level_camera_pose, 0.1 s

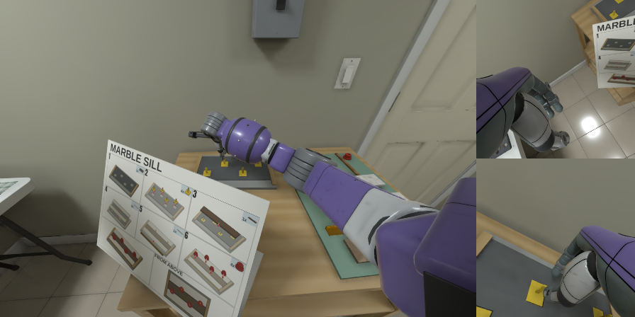R -61 397 574, 4 100 8, 14 -8 99, 9, tips 15 30 124, 15 64 126, 7 43 74, -10 41 66. L -497 44 135, 3 91 -42, 7 -42 -90, 30, tips 15 -24 125, 23 -69 125, 6 -69 125, -10 -40 66. Base. Head -33 36. Camera 467, 0 59 81, 100 0 0
R485599394504600508514492599009t500500500i500500500m500500500r500500500 L376511284503591458507458410030t500500500i500500500m500500500r500500500 B500500500 E500500

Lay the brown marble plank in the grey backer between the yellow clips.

Rt500499500r500500499 Lm500500501 E501500
